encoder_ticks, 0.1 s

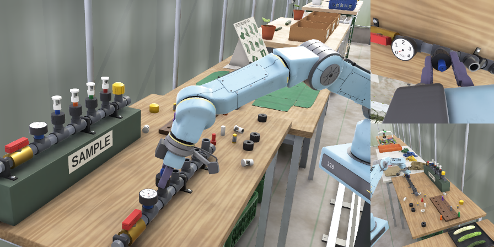R joints -15 62 -16 50 -10 60 9, 802 90 87, 32 -11 -94, -32 -95 0, 32. Torso joints 512. Base. Camera 1078 882 571, -35 -86 -37, -93 36 5
1873,2748,1861,2621,1939,2732,2150,32,512,0,0,2048

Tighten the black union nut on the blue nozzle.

1845,2806,1769,2509,1920,2868,2336,24,512,0,0,2048
